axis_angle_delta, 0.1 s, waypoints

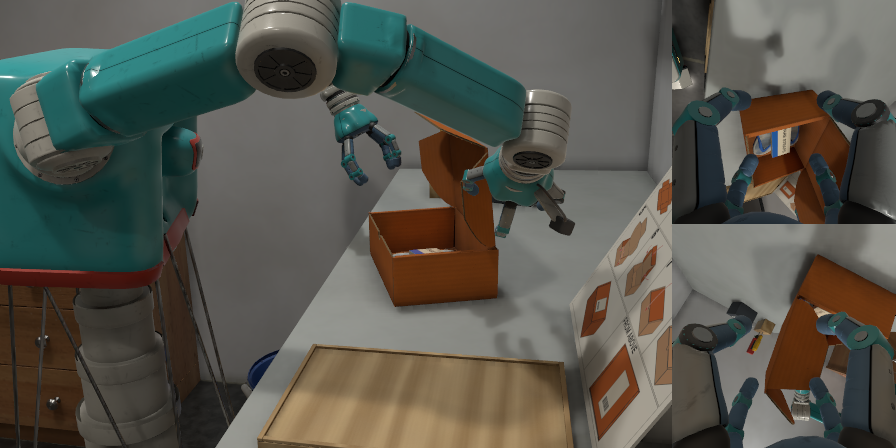R 608 -168 182, 9 82 -57, -94 25 21, 79, tips 0 -46 123, 46 0 123, 0 46 123, -47 0 124. L 459 205 142, 40 -26 -88, 60 80 4, 80, tips 0 47 123, 46 0 123, 0 -47 123, -46 0 123. Base. Camera 353 -1105 447, 2 96 -30, 100 -3 -4

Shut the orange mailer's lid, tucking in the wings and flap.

right position: 0.3 0.5 0.3; rotation: -0.16 0.16 0.97 0.3; gripper: 7.9; thumb: 0.0 0.0 0.0; index: 0.0 0.0 0.0; middle: 0.0 0.0 0.0; ring: 0.0 0.0 0.0
left position: -0.4 2.7 0.6; rotation: -0.88 0.43 -0.18 8.4; gripper: 8.2; thumb: 0.0 0.0 0.0; index: 0.0 0.0 0.0; middle: 0.0 0.0 0.0; ring: -0.1 0.0 -0.1
base: 0.1 0.0 0.0
